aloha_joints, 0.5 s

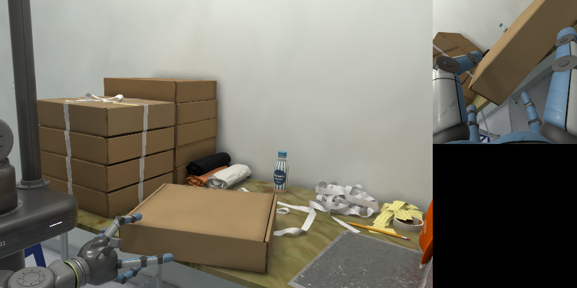R joints 92 117 60 123 148 -48 -100, 337 181 40, 3 100 0, 0 0 -100, 106, tips 0 -62 146, 105 0 137, 0 60 147, -105 0 137. Camera 905 -372 438, -53 82 -20, 84 55 3
[1.610, 2.039, 1.044, 2.153, 2.575, -0.836, -1.743, 0.71, 0.000, -0.062, 0.146, 0.105, 0.000, 0.137, 0.000, 0.060, 0.147, -0.105, 0.000, 0.137]

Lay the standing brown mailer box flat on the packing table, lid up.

[1.634, 2.029, 1.054, 2.140, 2.587, -0.877, -1.748, 0.72, 0.000, -0.062, 0.146, 0.114, 0.000, 0.130, 0.000, 0.061, 0.147, -0.115, 0.000, 0.129]
